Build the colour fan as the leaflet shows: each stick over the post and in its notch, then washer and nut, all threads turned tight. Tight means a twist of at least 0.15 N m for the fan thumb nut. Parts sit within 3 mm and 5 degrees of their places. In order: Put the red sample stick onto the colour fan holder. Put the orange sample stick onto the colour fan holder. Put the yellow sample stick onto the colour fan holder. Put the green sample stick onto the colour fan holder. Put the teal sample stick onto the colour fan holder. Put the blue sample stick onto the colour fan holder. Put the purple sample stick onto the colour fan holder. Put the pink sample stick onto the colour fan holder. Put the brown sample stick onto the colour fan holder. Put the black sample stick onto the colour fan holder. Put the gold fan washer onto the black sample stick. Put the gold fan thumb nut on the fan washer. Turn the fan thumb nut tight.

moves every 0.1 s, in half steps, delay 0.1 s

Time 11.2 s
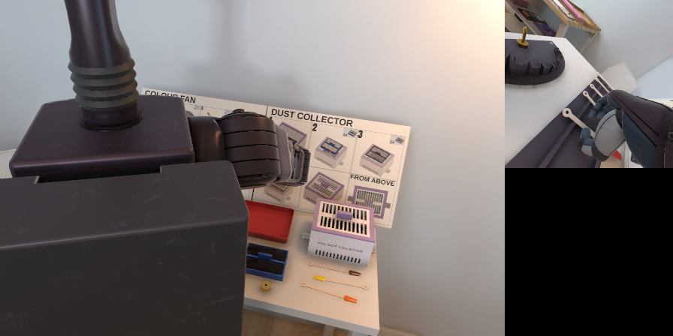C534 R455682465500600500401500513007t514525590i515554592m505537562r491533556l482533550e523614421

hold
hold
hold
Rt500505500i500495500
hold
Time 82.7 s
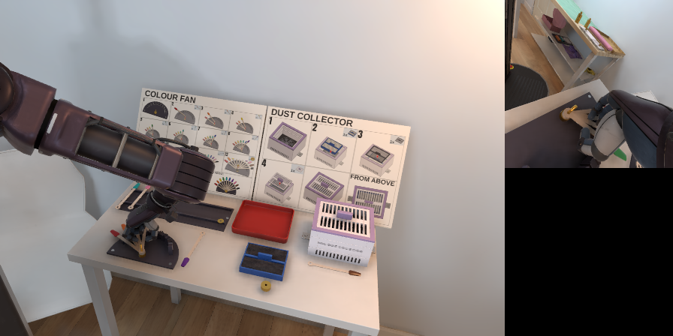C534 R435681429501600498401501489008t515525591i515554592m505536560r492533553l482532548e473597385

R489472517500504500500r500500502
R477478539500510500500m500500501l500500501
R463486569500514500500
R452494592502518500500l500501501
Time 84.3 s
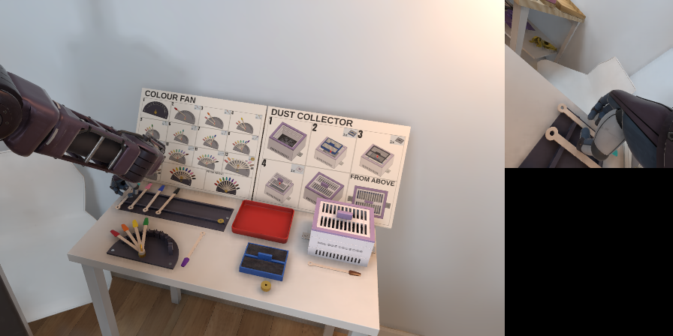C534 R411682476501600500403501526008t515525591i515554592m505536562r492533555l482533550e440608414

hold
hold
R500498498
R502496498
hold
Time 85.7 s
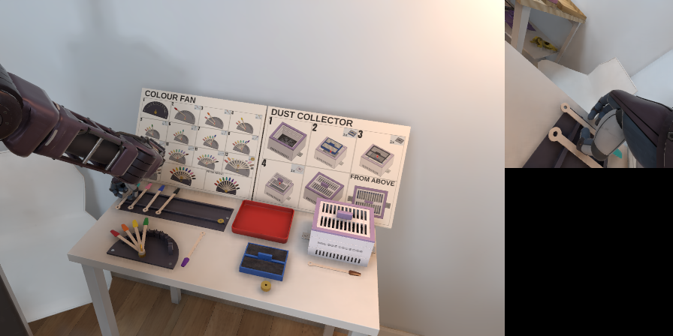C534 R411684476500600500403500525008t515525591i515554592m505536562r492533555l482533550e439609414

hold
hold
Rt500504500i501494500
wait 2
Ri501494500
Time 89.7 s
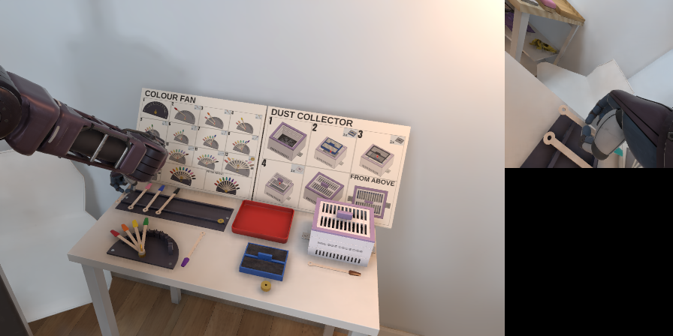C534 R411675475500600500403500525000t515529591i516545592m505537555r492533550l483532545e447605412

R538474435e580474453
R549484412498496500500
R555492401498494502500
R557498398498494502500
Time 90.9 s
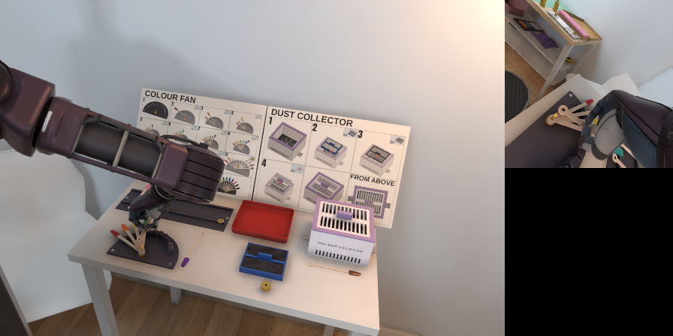C534 R437673432499600499402499519000t515529591i516545592m505537555r492533550l483532545e477592379

R498504498
hold
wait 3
R496500501
hold
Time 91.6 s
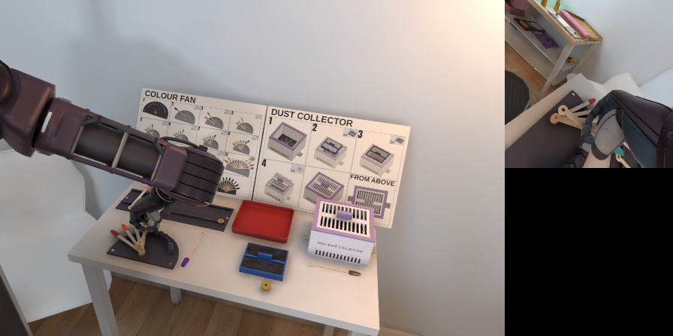C534 R437674431499600499402499519000t515529591i516545592m505537555r492533550l483532545e477593378

R496500501
hold
R498500500
hold
R498500500500500502500
R498504500501500504500
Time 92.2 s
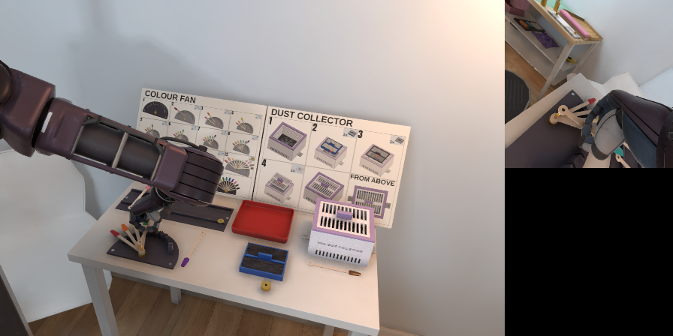C534 R437674431499600499402499519000t515529591i516545592m505537555r492533550l483532545e477593378

R498506500501500504500
R500506500
R498506500
R498506500e497502507
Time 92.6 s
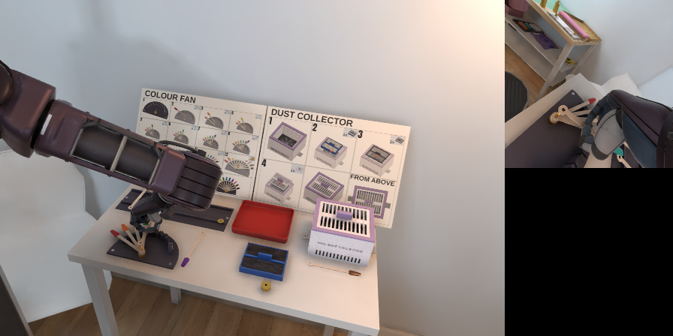C534 R437675432497600499402497519000t515529591i516545592m505537555r492533550l483532545e476595378

R498508500e497504507
R498512500e495508505
R498516498500500500500e493512504
R498518498
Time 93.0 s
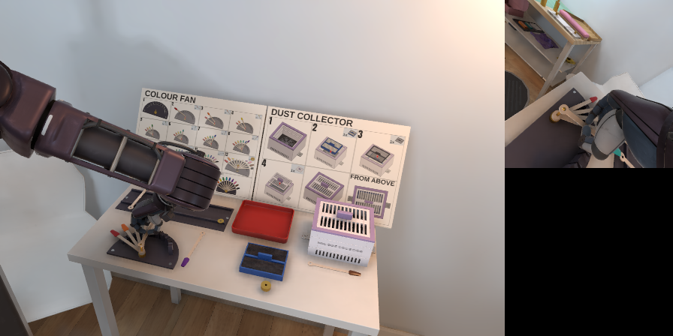C534 R437678431497600499402497519000t515529591i516545592m505537555r492533550l483532545e475596378

R498516500
R498510500
R498508500
hold
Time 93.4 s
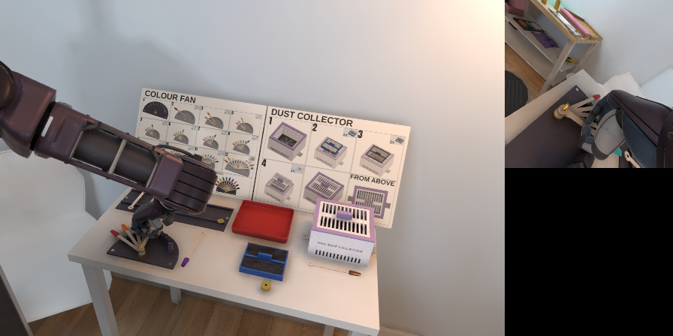C534 R437680432496600499402497519000t515529591i516545592m505537555r492533550l483532545e474598379

R498504498
hold
hold
hold
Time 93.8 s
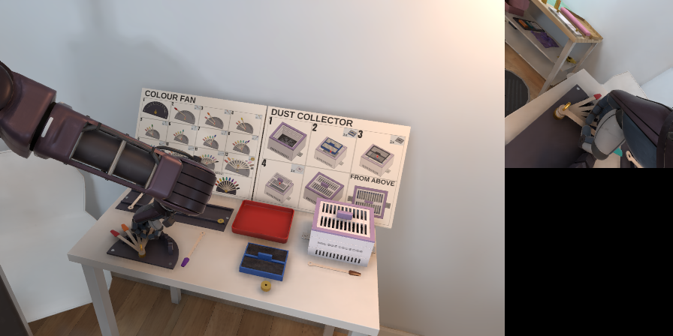C534 R437681431496600499402497519000t515529591i516545592m505537555r492533550l483532545e474598379

Rt501504498i501496498l500499500
Rt500501499i500499499l500499500
Rt500499500i500501500l500501500
Rt500497500i499504500l500501500
Rt500494501i499506500
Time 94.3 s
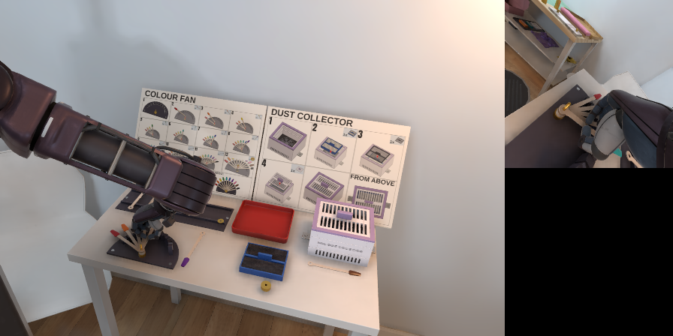C534 R437681431497600499402497519001t515528590i516546592m505537555r492533550l482533545e474598379

Rt500496500i499508500m500500503r500500502l500500501
Rt500499500m500500504l500500503
Rm500500505r500501504
R498498500m500500505
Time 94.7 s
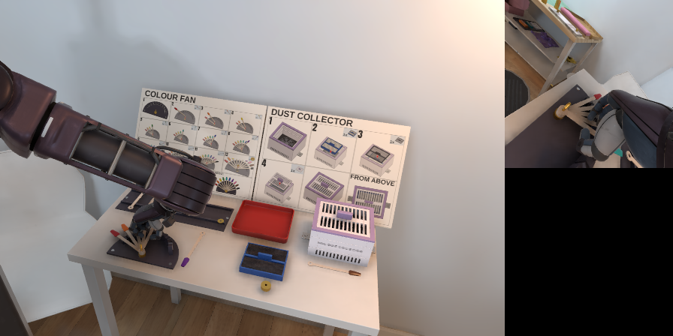C534 R437681431497600499402497519008t515525591i515554592m505536558r492533552l482532548e474598379

R496486503r500501503l500500502
R495474507r500500502
R492472532
R488480562500502498500
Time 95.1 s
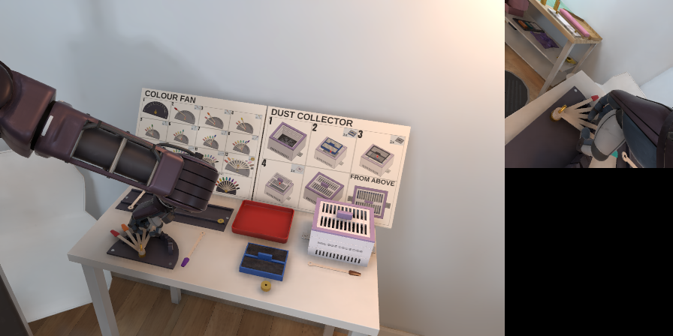C534 R437677433497600499402497519008t515525591i515554592m505536562r492534555l482532550e475596380

R482490591500504498500
R480496610502504498500
R478498621502504498500
R478500619501504496500
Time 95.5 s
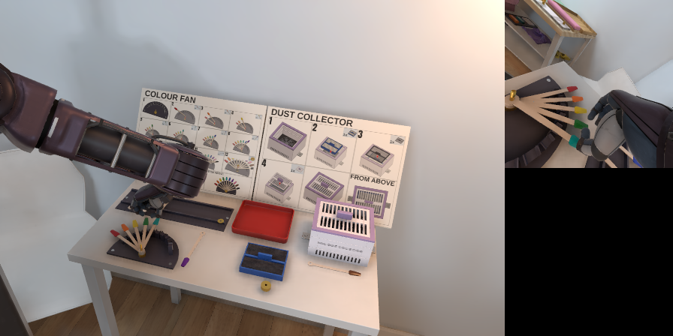C534 R434676450497600499402498521008t515525591i515554592m505536562r492534555l482532550e470599390

R479506608501504496500
R484512589
R487522556504502497500
R493526526
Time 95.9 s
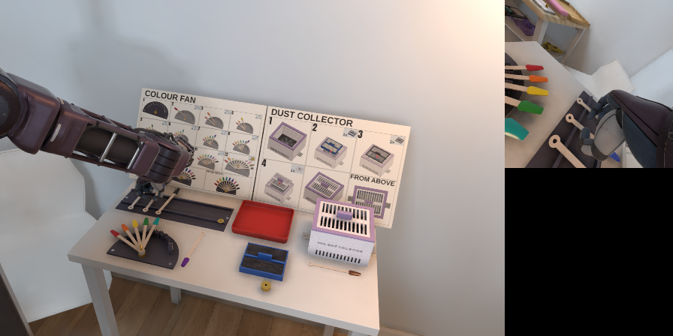C534 R431678470499600499403499523008t515525591i515554592m505536562r492534555l482532550e454603408

R497522505
hold
hold
hold
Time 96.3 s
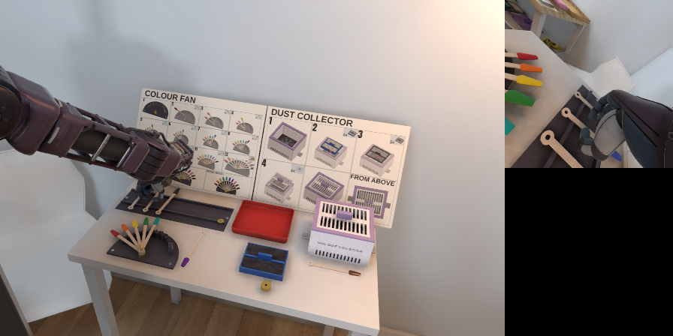C534 R430682472500600500403500523008t515525591i515554592m505536562r492534555l482532550e447605413

hold
hold
R499498496
R499496496
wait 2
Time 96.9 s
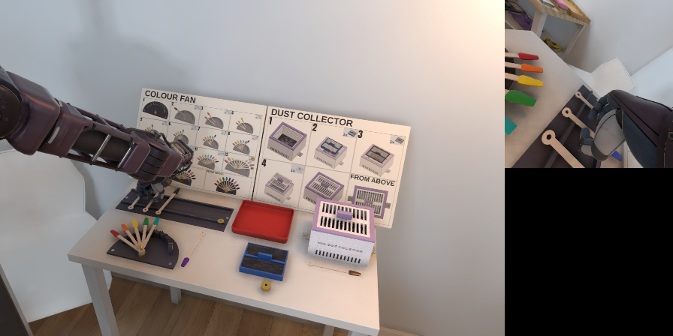C534 R431681472500600500403500523008t515525591i515554592m505536562r492534555l482532550e448605412

hold
R497508496
R497514496498502500500
R497512496
hold
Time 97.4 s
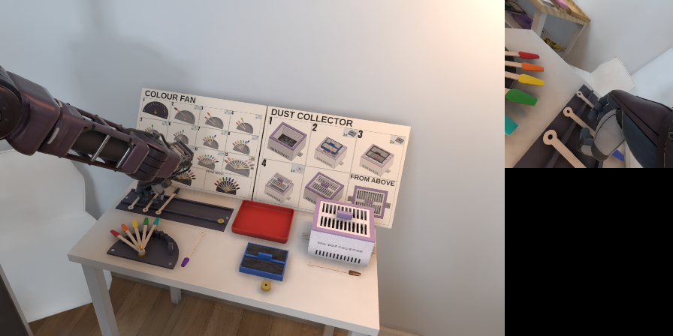C534 R431683472500600499403500524008t515525591i515554592m505536562r492534555l482532550e445606413

hold
hold
Rt500505500i501494500
hold
Rt500504500i501494500
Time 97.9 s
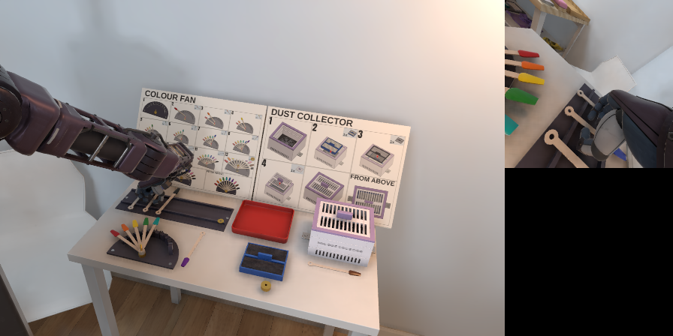C534 R431684472500600499403500524004t515527591i515551592m505536562r492534555l482532550e445606414

Ri501494500
Rt500502500i501494499
Rt500502500
Rt500500498i500498498
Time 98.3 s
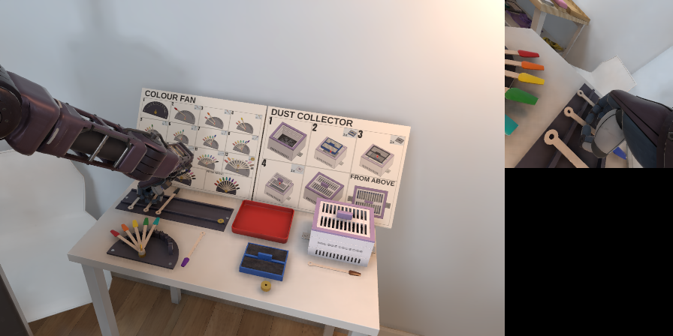C534 R431684472500600499403500524000t515529591i516546593m505536562r492534555l482532550e445606414

Rt500503497i500496497m500500498r500500499l500501499
Rt501505497i501495497m500500497r500500497l501500498
hold
Rm500500497l501500498
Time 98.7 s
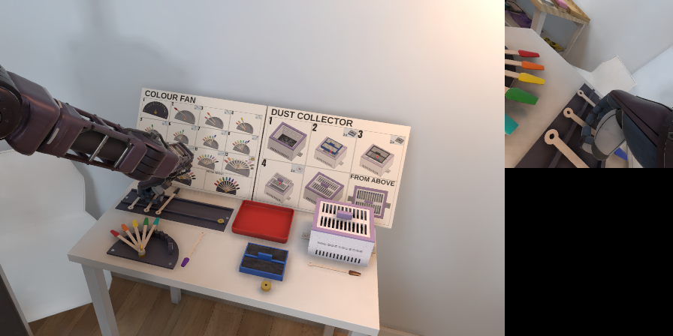C534 R431684472500600499403500524000t515529590i516545592m505536560r492534553l482533548e445606414

Rt501506497m500500497r500500498l501500498
Ri500495497r500500498
Rm500500497r500500498l500500498
hold
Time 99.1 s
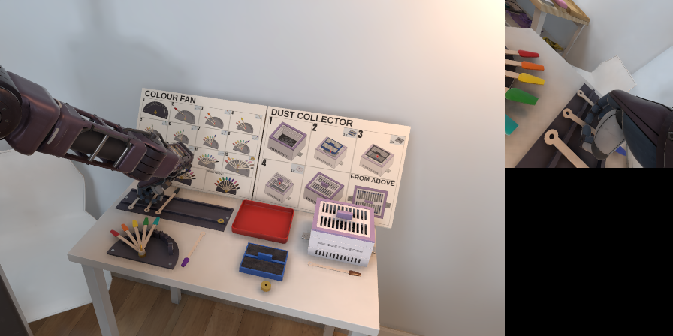C534 R431684472500600499403500524000t515529590i516545592m505536557r492534551l483533546e445606414

Rt501505498m500500498r499500498l501499500
hold
hold
hold
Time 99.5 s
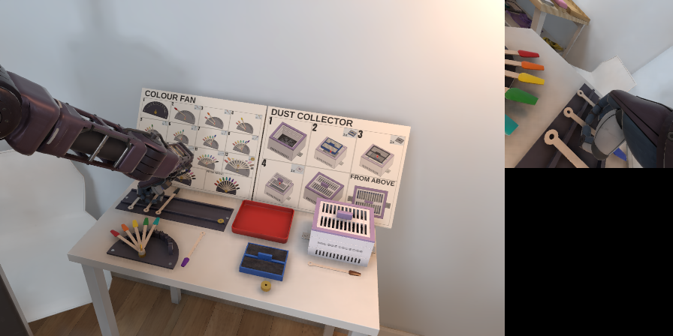C534 R431684472500600499403500524000t515529591i516545592m505536554r492534550l483532546e445606414

hold
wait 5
R497492496
R497488496
R500482498
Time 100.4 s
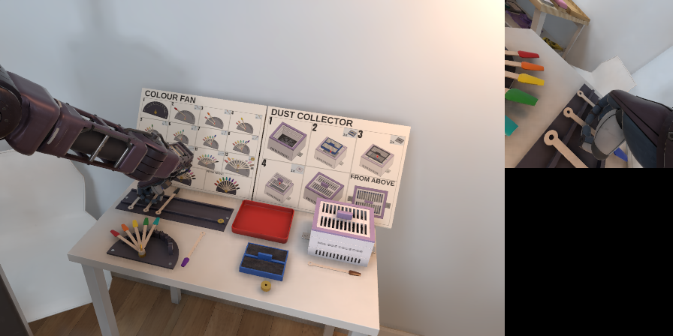C534 R430683472500600499403500524000t515529591i516545592m505536554r491534549l483532546e446605413

R500480498
R498478498
R498480498
R498484498
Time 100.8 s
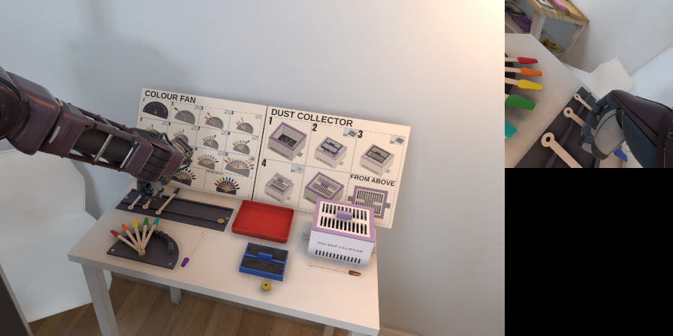C534 R430680472500600499403500524000t515529591i516545592m505536554r491534549l483532546e449604411

hold
hold
hold
R499486494
R501474485500502500500
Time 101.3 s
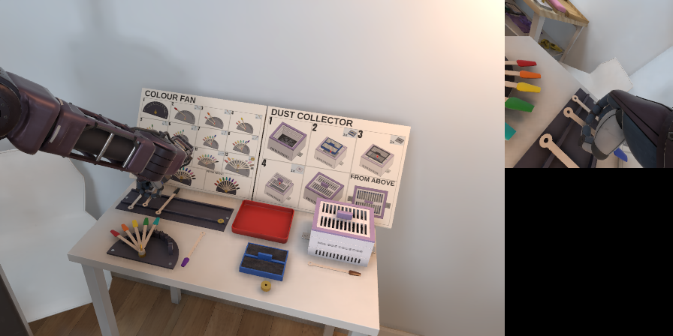C534 R430678472500600499403500524000t515529591i516545592m505536554r491534549l483532546e451604411

R508470462500504500500e563474460
R511474436500506500500
R515484413498508500500
R516492401498510502500
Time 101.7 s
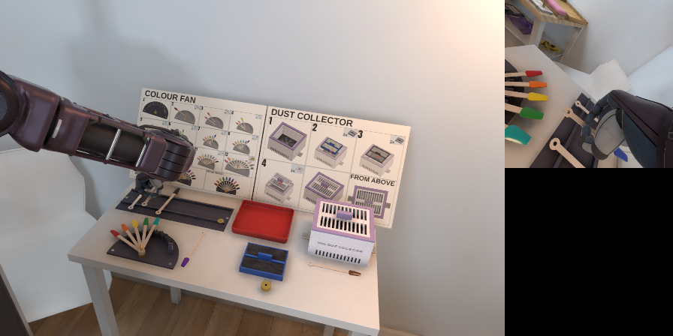C534 R432673463500600499404500527000t515529591i516545592m505536554r491534549l483532546e465598400

R519498396496512503500
R519500394496512501500
R520502400496510501500
R518500409498508500500
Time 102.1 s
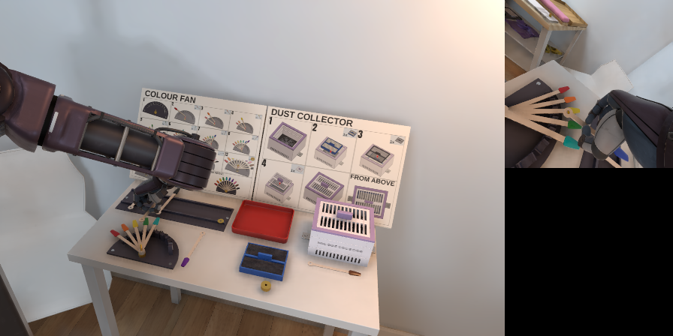C534 R436672444499600498406500534000t515529591i516545592m505536554r491534549l483532546e476592384

R515500423498506500500
R510502441498504500500
R505508464e505496474
R499514484500502500500e498502492
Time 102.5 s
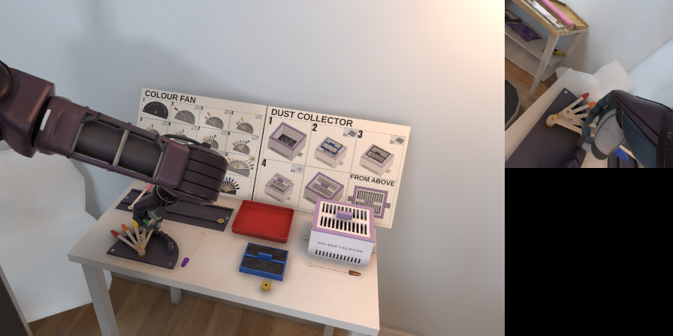C534 R439673430499600497407500538000t515529591i516545592m505536554r491534549l483532546e479590374

Re496506503
hold
R498500500
hold
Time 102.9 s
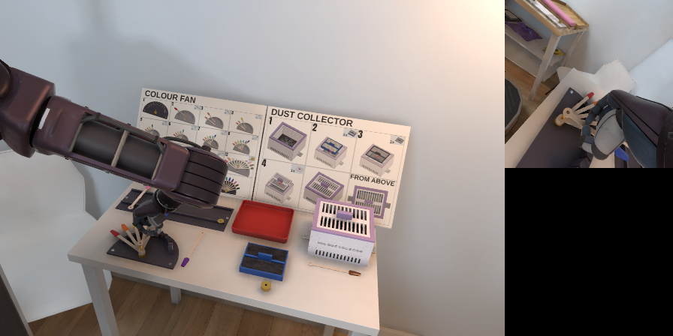C534 R439675429499600497408500538000t515529591i516545592m505536554r491534549l483532546e479591374

hold
hold
hold
R496500503
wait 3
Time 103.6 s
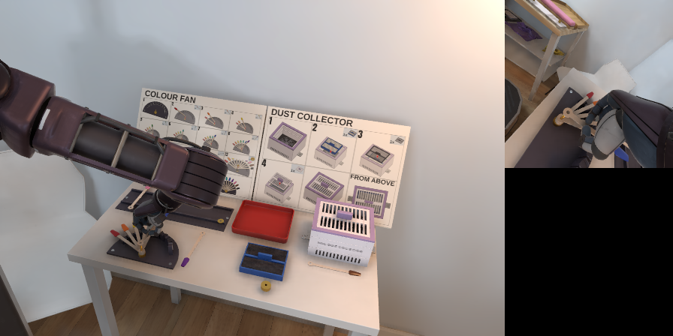C534 R439675429499600497408500538000t515529591i516545592m505536554r491534549l483532546e479591374

R498502498496500499500
R500506498494502499500
R500508500
R498508500
R496510501
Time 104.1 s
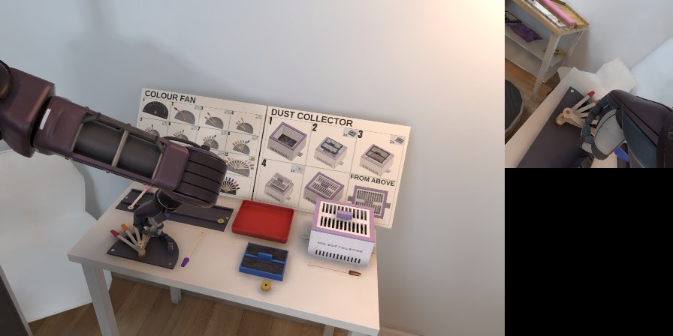C534 R440676429499600494408501539000t515529591i516545592m505536554r491534549l483532546e478592375

R498514498
R498516500
R498514500
R498510500
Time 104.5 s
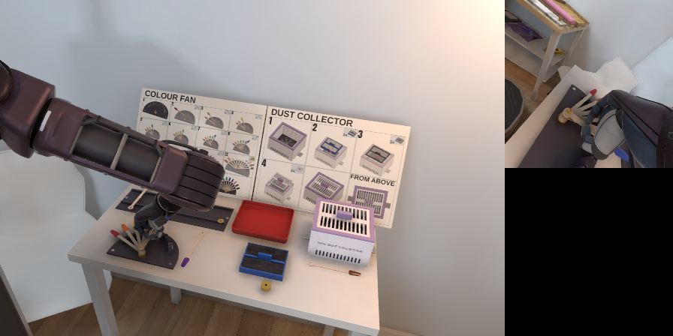C534 R440679429499600494408501539000t515529591i516545592m505536554r491534549l483532546e477594375

R498508498
hold
R498502500
R498500500
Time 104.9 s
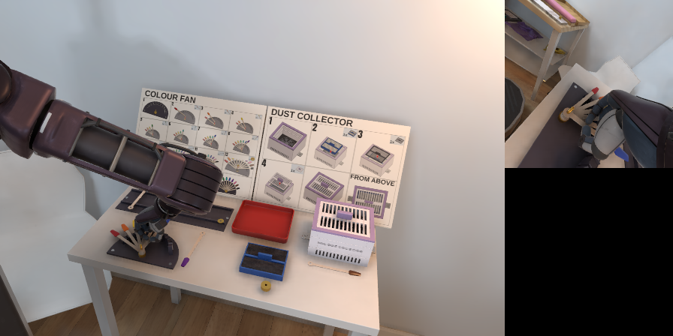C534 R439680429499600494408501539000t515529591i516545592m505536554r491534549l483532546e477595375

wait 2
Rt500503499i500497499l499500500
Rt500499500i500499500l500500501
Rt500498500i500502500l501500500
Rt500495500i500505500l501500500
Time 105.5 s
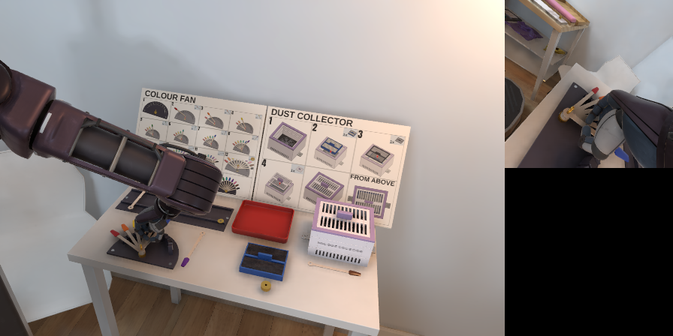C534 R440680429499600494408501539000t515528591i516545592m505536554r491534549l482532546e477595375

Ri499509500m500500502r500500502l500500501
Rt500498500m500500505r500499502l500500503
Rm500500505r500501504l500500502
Rm500500505r500501503
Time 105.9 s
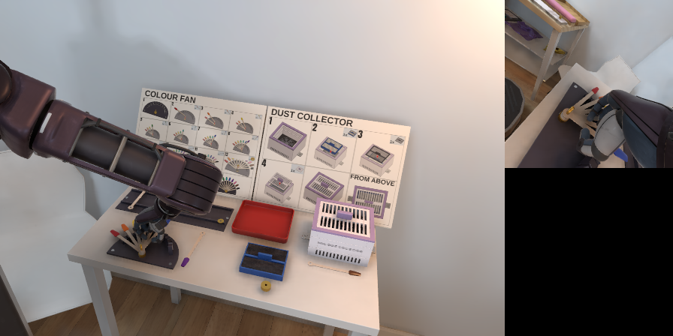C534 R440680429499600494408501539008t515524591i515553592m505536557r491533551l482532547e477595375

R498494500500502500500m500500504r500501503l500500501
R498484500500506500500
R500474500500516500500r500500502
R504472499500532500500l500501501
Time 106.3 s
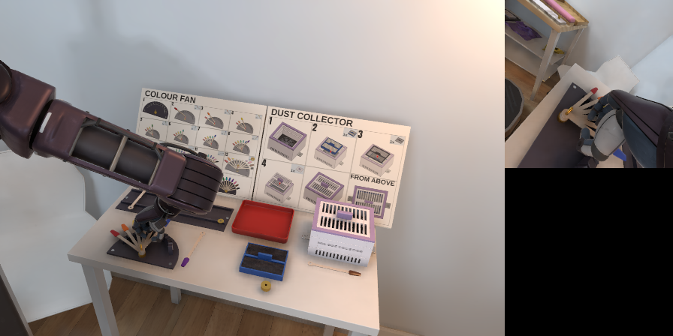C534 R440678429499600494409501542008t515525591i515554592m505536562r492534554l482532549e478593374

R510474500502550500500
R521480502502564498500e510488451
R527484505502572500500l500501501e492520422
R529490504502576500500e467556401
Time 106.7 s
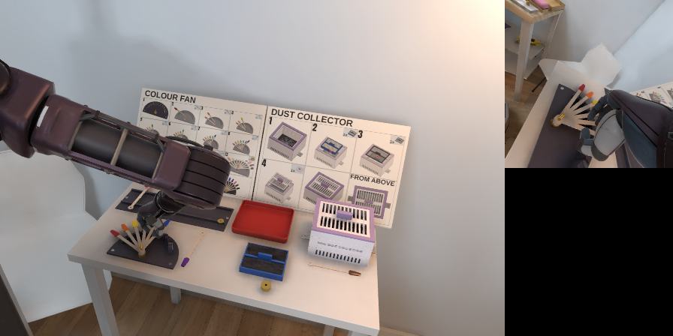C534 R443674429498600496429501570008t515525591i515554592m505536562r492534555l482532549e480590365

R529496504502578500500e447574401
R529500504500578498500e427586411
R527500505500578498500e411588424
R527500505500578498500e400588443
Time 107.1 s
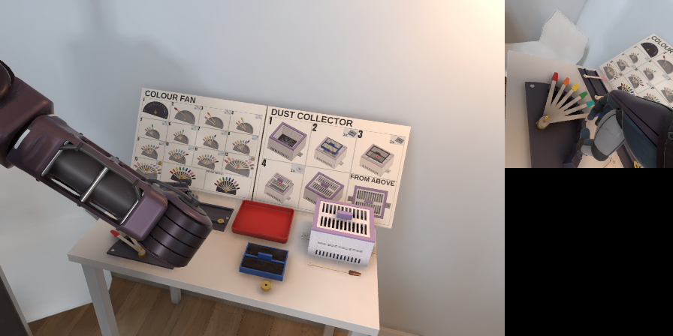C534 R449673430496600498473501596008t515525591i515554592m505536562r492534555l482533550e467605347

R527502505499578496500e396584462
R527502505499578496500
R526502505499578496500
R525502503500578498500
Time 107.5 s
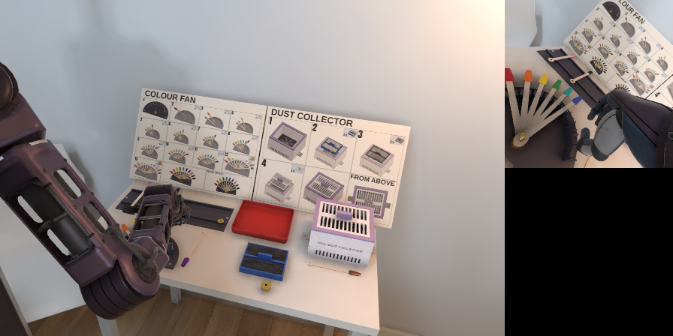C534 R455673431497600500525501597008t515525591i515554592m505536562r492534555l482533550e448620342

R524502505500578498500
R524504505500578498500
R524506505497578496500
R524508505497576496500
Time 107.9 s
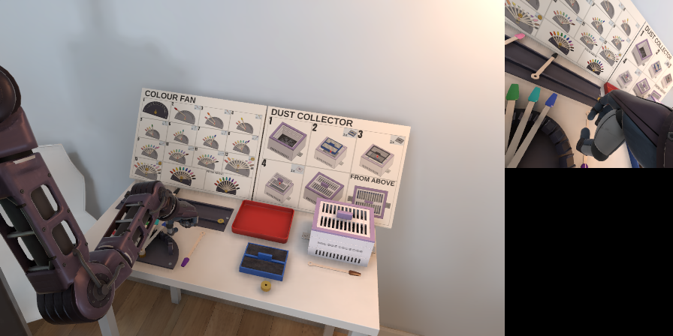C534 R461673432498600502570500571008t515525591i515554592m505536562r492534555l482533550e429630349

R524512505498576498500
R524516505498576498500
R522520506498578498500
R520522506498578498500e445502599
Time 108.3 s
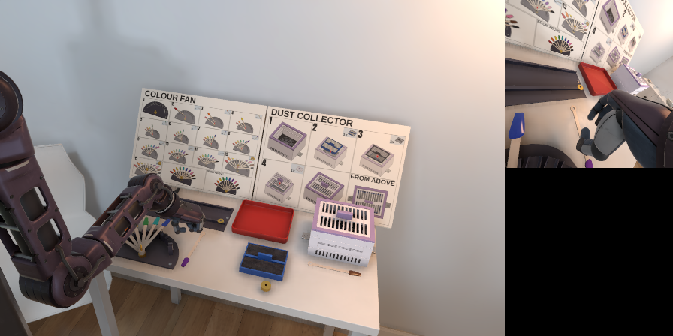C534 R467676432499600501596500527008t515525591i515554592m505536562r492534555l482533550e418634363

R515526505498574498500e439494609
R509530504498566500500e441486608
R501530504498550500500e457484589
R496528503498532500500e476486560
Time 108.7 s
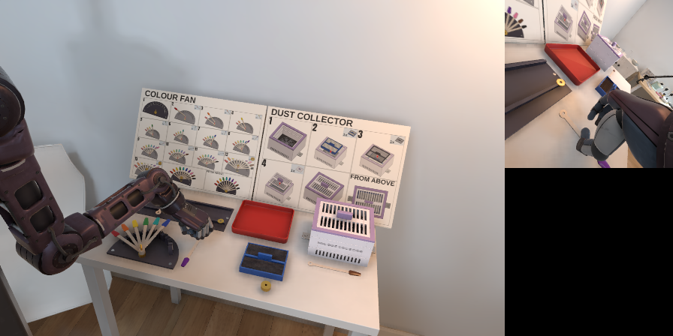C534 R470681433500600501598500481008t515525591i515554592m505536562r492534555l482533550e407632382

R496520503498516500500e489492535
hold
R498502498500502500500
hold
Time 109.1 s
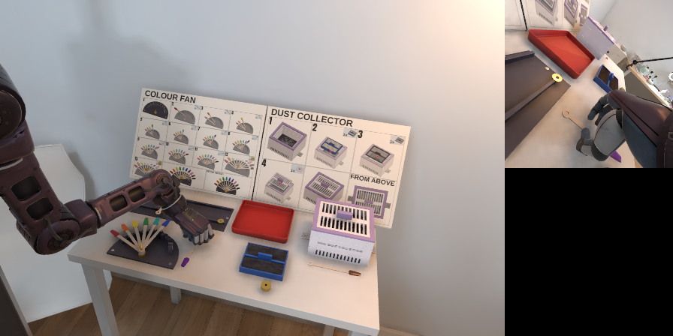C534 R470685433500600500595500470008t515525591i515554592m505536562r492534555l482533550e405631386

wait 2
R498502500
R498506500e494496511
R498508500e491494514
R496508501500502500500e491494514
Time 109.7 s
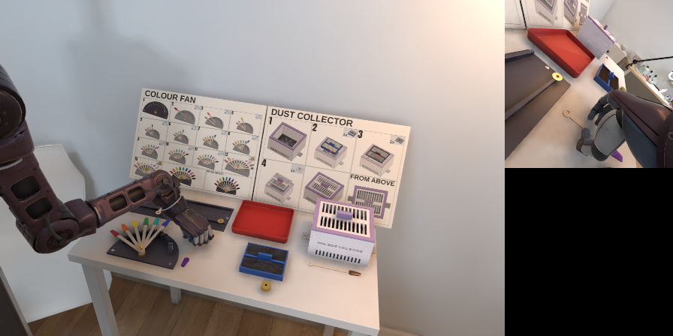C534 R470686433500600500595500470008t515525591i515554592m505536562r492534555l482533550e404630388

R498506498e492496512
R498504500e492496512
R500504498e492496512
R498506498e492494510
